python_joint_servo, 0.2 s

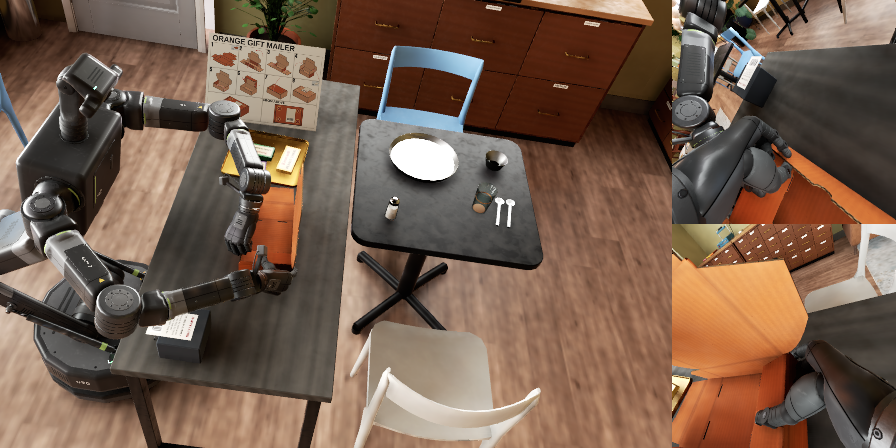R joints 94 43 -98 82 118 -27 48, 630 -89 51, -15 86 -49, 95 -1 -30, 58, tips 25 -3 125, 16 97 126, 6 43 68, -10 41 61, -21 39 55. L joints 98 13 -84 77 105 -69 -55, 517 -70 69, 18 4 -98, 39 91 11, 0, tips 13 -38 121, 19 -56 123, 6 -44 70, -10 -41 63, -21 -40 56. Torso joints 173. Base. Camera 738 -1106 1385, 2 67 -74, 99 11 13
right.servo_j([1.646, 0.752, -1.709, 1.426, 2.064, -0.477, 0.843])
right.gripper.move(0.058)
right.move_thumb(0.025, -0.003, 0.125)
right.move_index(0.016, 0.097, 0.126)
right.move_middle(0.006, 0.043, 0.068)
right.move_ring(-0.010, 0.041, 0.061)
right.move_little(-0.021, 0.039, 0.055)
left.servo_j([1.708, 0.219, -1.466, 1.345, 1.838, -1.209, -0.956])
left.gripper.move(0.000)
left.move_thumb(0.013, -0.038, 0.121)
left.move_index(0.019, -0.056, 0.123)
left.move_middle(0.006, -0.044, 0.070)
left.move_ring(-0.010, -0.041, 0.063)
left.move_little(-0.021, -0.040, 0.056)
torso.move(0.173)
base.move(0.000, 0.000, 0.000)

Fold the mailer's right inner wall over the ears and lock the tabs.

right.servo_j([1.622, 0.755, -1.704, 1.430, 2.065, -0.460, 0.817])
right.gripper.move(0.043)
right.move_thumb(0.015, 0.001, 0.126)
right.move_index(0.016, 0.093, 0.127)
right.move_middle(0.006, 0.043, 0.069)
right.move_little(-0.021, 0.040, 0.055)
left.servo_j([1.677, 0.218, -1.432, 1.304, 1.873, -1.214, -1.042])
left.move_thumb(0.016, -0.040, 0.121)
left.move_index(0.017, -0.052, 0.121)
left.move_middle(0.006, -0.043, 0.067)
left.move_ring(-0.010, -0.041, 0.061)
left.move_little(-0.021, -0.040, 0.054)
